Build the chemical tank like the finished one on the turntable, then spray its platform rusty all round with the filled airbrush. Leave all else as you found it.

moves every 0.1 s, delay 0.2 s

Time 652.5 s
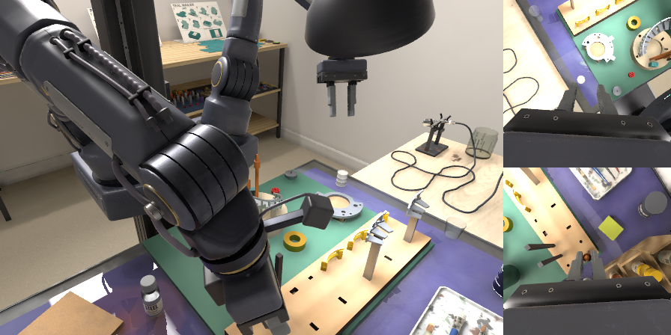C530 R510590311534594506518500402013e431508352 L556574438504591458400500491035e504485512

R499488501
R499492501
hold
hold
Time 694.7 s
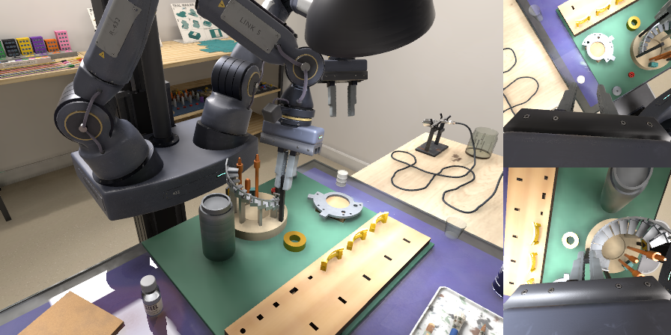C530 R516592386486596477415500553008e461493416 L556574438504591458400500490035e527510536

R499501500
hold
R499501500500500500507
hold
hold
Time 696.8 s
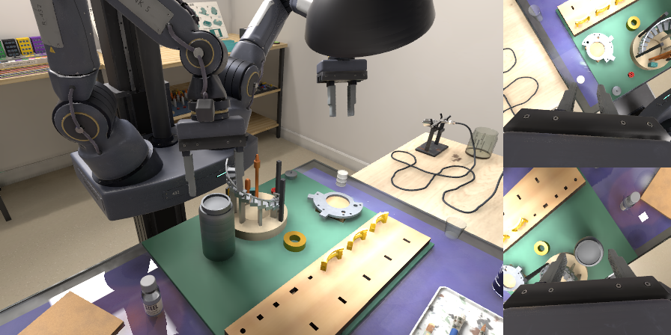C530 R484584369505597474402501482073e422479401 L556574438504591458400500490035e527510536

hold
hold
R499505500
R499510500
R499512500
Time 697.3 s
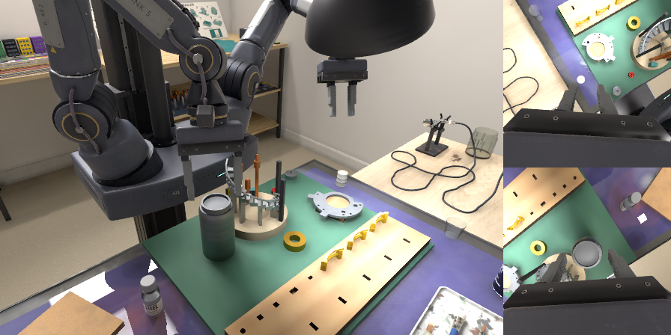C530 R484586369505597474402500482073e423479401 L556574438504591458400500490035e527510536

R499510500
R499506500
hold
hold
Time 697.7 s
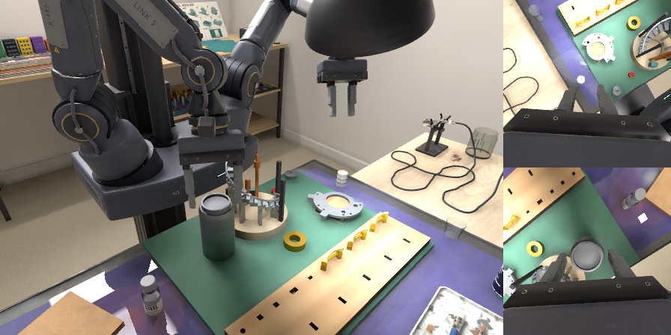C530 R484590369504597474402500482073e427480401 L556574438504591458400500490035e527510536

R499499501500500499480
hold
R499500500
hold
hold
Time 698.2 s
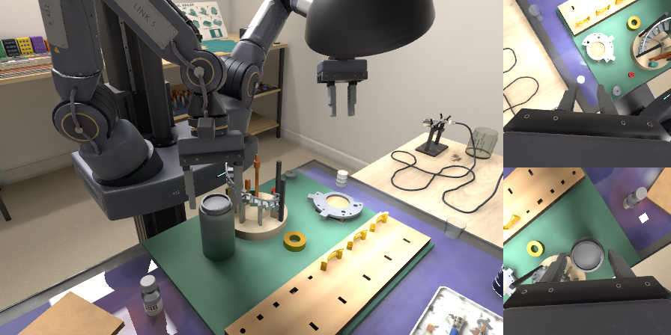C530 R484590370505597474402500482061e427480401 L556574438504591458400500490035e527510536

R499501500500500500497
hold
R499497500
R499493500500500500508
R499489500
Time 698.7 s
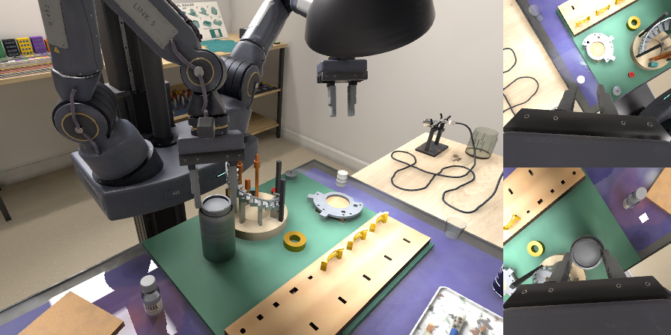C530 R484590370505597474402500482053e426480401 L556574438504591458400500490035e527510536

R499488500
R499491500
hold
hold
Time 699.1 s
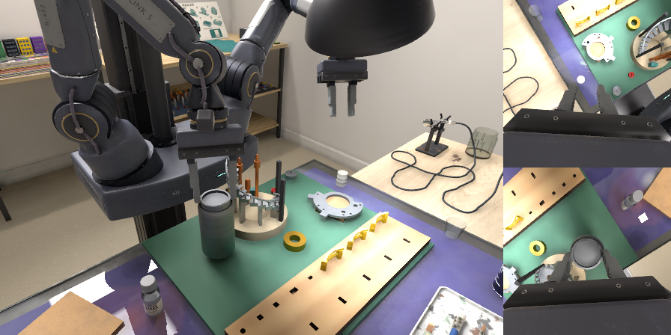C530 R484586369505597474402500482053e423479401 L556574438504591458400500490035e527510536

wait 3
R499490501500499500500
R500479502
R503462506500497500500
R506448510500494500500
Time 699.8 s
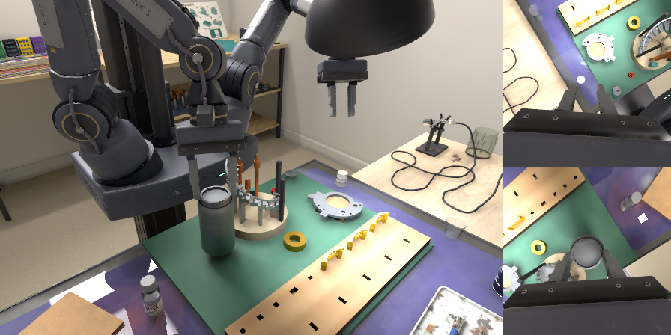C530 R484582370505597475402500481053e421479400 L556574438504591458400500490035e527510536

R507438513500492500500
R510436516500491499500
R517448526500485499500
R526463539500478500500
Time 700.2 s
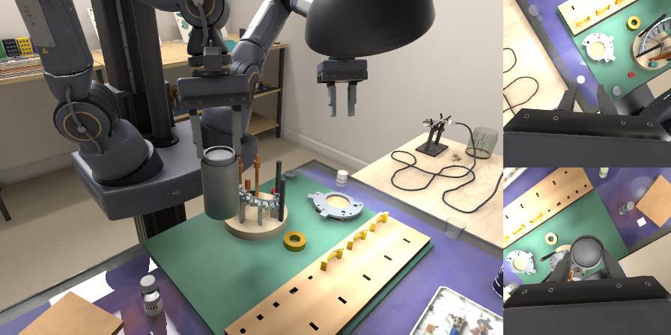C530 R488560375507597475404500472053e410479400 L556574438504591458400500490035e527510536

R531477548500472500500
R530488547500473500500
R520500532500481499500
R509509515500492499500
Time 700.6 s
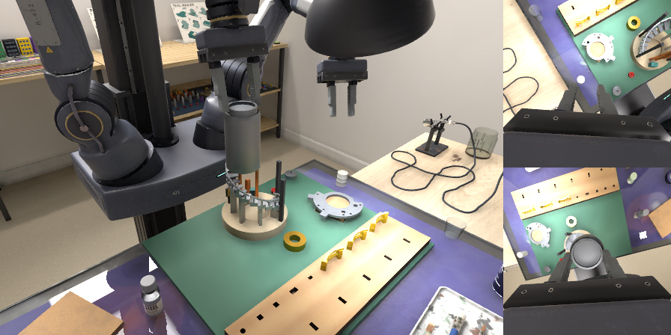C530 R499549392515597479419500441053e413478403 L556574438504591458400500490035e527510536

R501510503500498500500
R499505500
R499501499
R498500499500500499500
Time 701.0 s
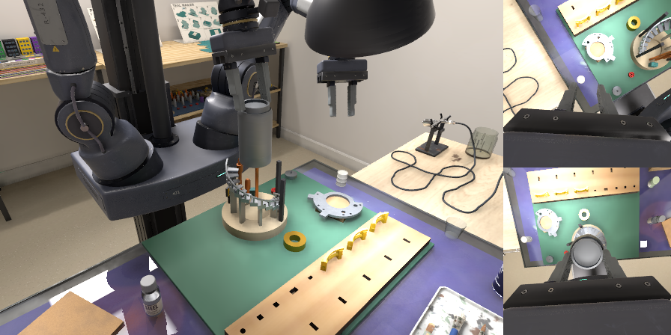C530 R502552396516597480424500435053e416478403 L556574438504591458400500490035e527510536

hold
hold
hold
R498500500501500501500
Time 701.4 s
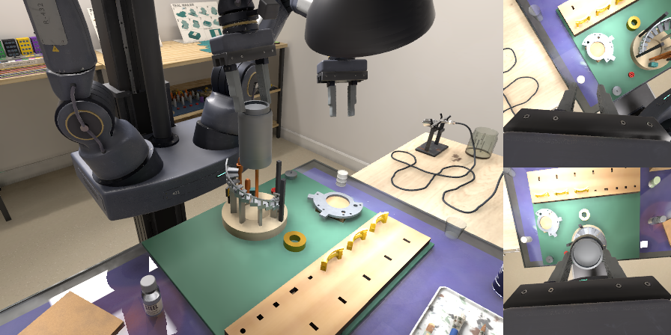C530 R502553395517597481424500435053e415478403 L556574438504591458400500490035e527510536

R498503500
R499507500
R499511501
R498514501
R498517500
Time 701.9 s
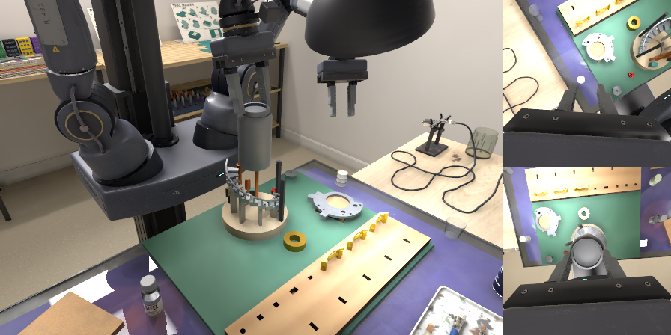C530 R502555395516597481424500435053e417478403 L556574438504591458400500490035e527510536

R499523500
R499527500
R498531500e514500506
R498531500e515501506
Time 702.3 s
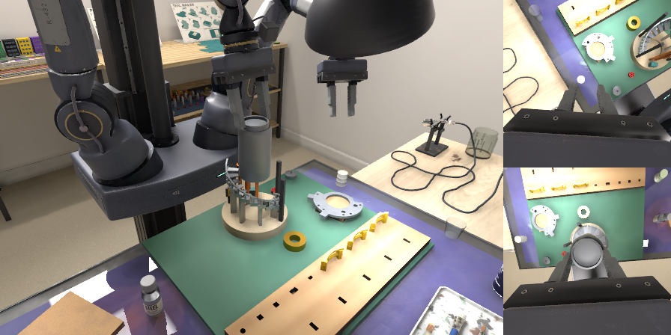C530 R502564396516597482424500435053e420478404 L556574438504591458400500490035e527510536

R498530500
R499526500
R499520500
R499514500
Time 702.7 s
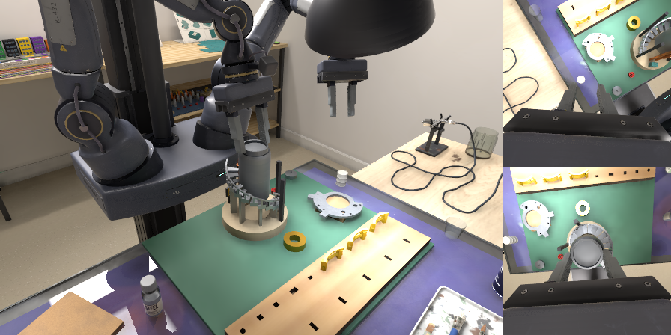C530 R502576396516597481424500435053e426479406 L556574438504591458400500490035e527510536

R498509500
R498505500
hold
R499500500
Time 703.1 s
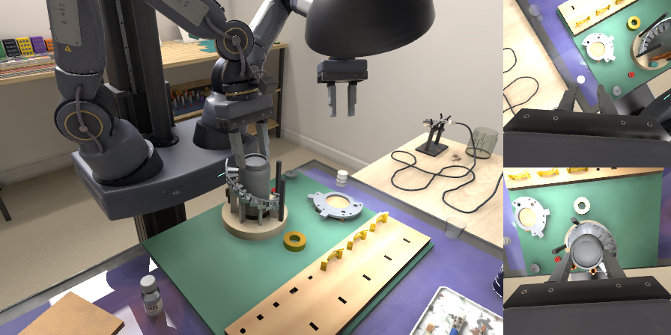C530 R502583396516597481424500435053e429479406 L556574438504591458400500490035e527510536

hold
hold
hold
R498499501
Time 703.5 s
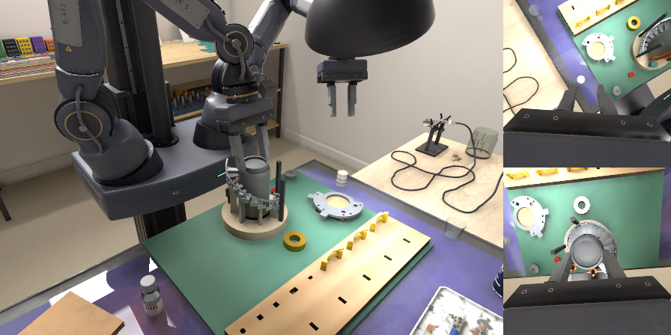C530 R502583395516597481424500435053e429479406 L556574438504591458400500490035e527510536

R498500501499500499500
R499501501
R499503500
R499505500
R498506500
